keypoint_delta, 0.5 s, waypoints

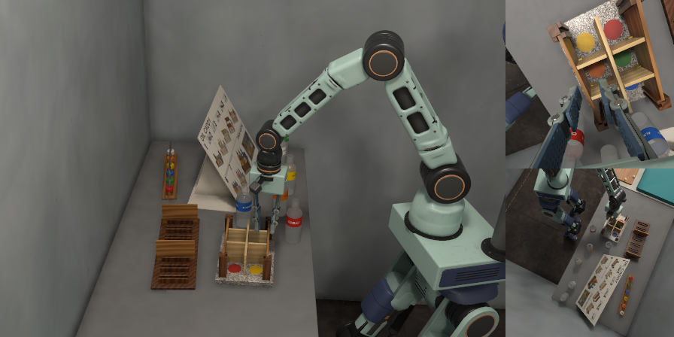R 71 981 1337, -1 100 0, -98 0 19, 30. Base. Camera 1110, 2 51 86, 100 -4 0

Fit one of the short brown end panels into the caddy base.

R404485490489499477515500526
